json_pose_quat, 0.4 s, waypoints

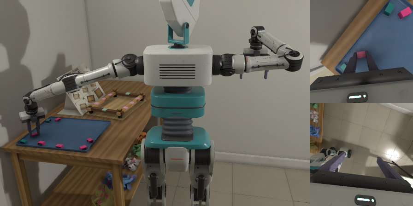R 310 -429 1077, 0 0 -100, 0 -100 0, 128. L 93 854 783, 22 18 -96, 64 -76 0, 33. Base. Camera -1459 -46 1623, 92 10 -38, 10 -99 -3
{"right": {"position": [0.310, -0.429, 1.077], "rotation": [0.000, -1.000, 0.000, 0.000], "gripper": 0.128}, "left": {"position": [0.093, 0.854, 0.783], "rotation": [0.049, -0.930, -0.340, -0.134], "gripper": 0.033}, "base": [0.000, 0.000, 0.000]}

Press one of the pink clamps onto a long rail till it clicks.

{"left": {"position": [0.108, 0.837, 0.828], "rotation": [0.050, -0.929, -0.340, -0.134], "gripper": 0.000}, "base": [0.001, 0.000, 0.000]}
